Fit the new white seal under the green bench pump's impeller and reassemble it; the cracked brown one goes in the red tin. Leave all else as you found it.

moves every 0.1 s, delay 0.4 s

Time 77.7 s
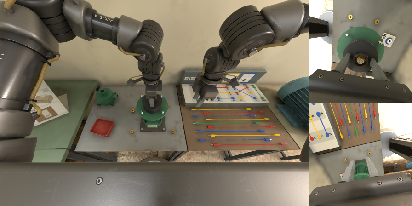C555 R548598323500600500501500400033e605507314 L495606332500600500499500600060e438515328 E500555

L500500500500500500460
L500500500500500500460
L499500500500500500490
L499500500500500500490
L500498500500500500490
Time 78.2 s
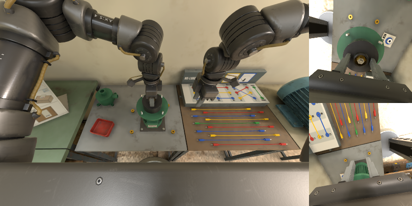C555 R548598323500600500501500400030e605507314 L495606332500600500500500600045e438515328 E500555

L500492500
L500482500
L500468499
R497499500500501500500 L498456500e497463483
R485498502500504500500 L488455503e489457478
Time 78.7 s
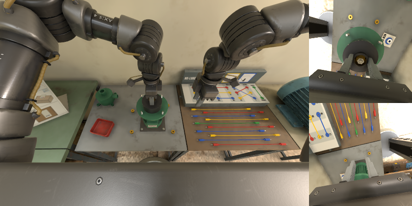C555 R548598323500600500501500400030e605507314 L495606332500600500499500600043e437515328 E500555

R470498504500508500500 L476460507e477466481
R458497507500512500500 L461477511e465484489
R452497509500513500500 L449492516e458496494
R451497509500513500500 L445501517e456502494
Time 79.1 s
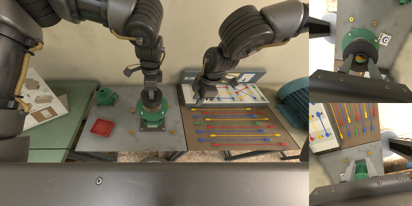C555 R547597323500600500499500400030e604507314 L494591332500600500500500600043e436505324 E500555

R451497508500514500500 L447503517e457504493
R452497507500514500500 L450510515e461508495
R452497508501514500500 L452518514
R452498509501514500500 L457529512
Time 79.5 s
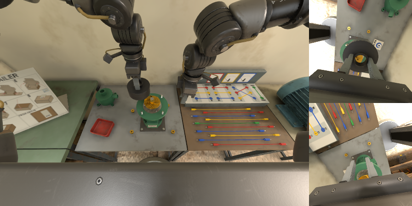C555 R529596326500600500482500402030e589506320 L476583338500600500500500600043e422497318 E500555

R455501508500513500500 L463538511
R466508505500509501500 L472545509
R480515503501505501500 L478548508
R493511502 L481550506
